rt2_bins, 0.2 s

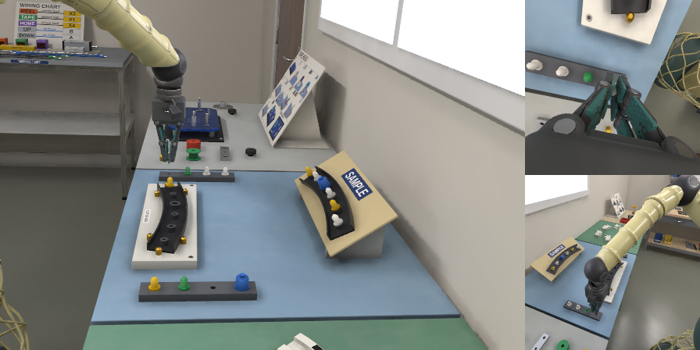R 593 284 935, 1 -1 -100, -95 -30 0, 6. Camera 1125 -989 1391, -20 92 -35, 97 23 6

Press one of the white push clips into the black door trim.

0 140 104 144 128 128 128 246
